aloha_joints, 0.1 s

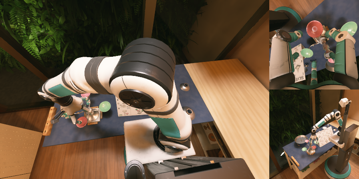R joints -66 20 106 0 55 65, 265 467 295, 0 0 -100, 100 2 0, 108, tips 0 -62 147, 59 -19 147, 36 50 147, -36 50 147, -59 -19 147. Torso joints 745. Base. Camera 8 180 896, 52 -8 -85, -14 -99 0
[-1.156, 0.345, 1.844, -0.003, 0.953, 1.138, 0.68, 0.000, -0.062, 0.147, 0.059, -0.019, 0.147, 0.036, 0.050, 0.147, -0.036, 0.050, 0.147, -0.059, -0.019, 0.147, 0.745, 0.000, 0.000, 0.000]

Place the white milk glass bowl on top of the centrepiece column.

[-1.057, 0.302, 1.865, -0.003, 0.976, 1.049, 0.79, 0.000, -0.070, 0.147, 0.066, -0.022, 0.147, 0.041, 0.057, 0.147, -0.041, 0.057, 0.147, -0.066, -0.022, 0.147, 0.745, 0.000, 0.000, 0.000]
